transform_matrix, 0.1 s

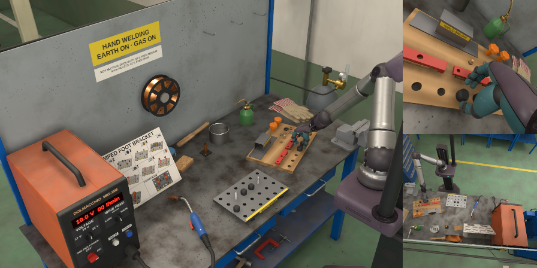R 531 -163 58, 0 0 -100, 100 0 0, 35, tips 15 22 125, 24 72 125, 7 72 126, -10 41 66, -21 39 60. Base. Camera -437 1335 1332, 63 -54 -57, -67 -74 -5
matrix: -0.003 1.000 -0.002 0.531 1.000 0.003 0.001 -0.163 0.001 -0.002 -1.000 0.058; gripper: 0.035; thumb: 0.015 0.022 0.125; index: 0.024 0.072 0.125; middle: 0.007 0.072 0.126; ring: -0.010 0.041 0.066; little: -0.021 0.039 0.060
base: 0.000 0.000 0.000

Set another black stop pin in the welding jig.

matrix: -0.003 1.000 -0.001 0.531 1.000 0.003 0.000 -0.164 0.000 -0.001 -1.000 0.039
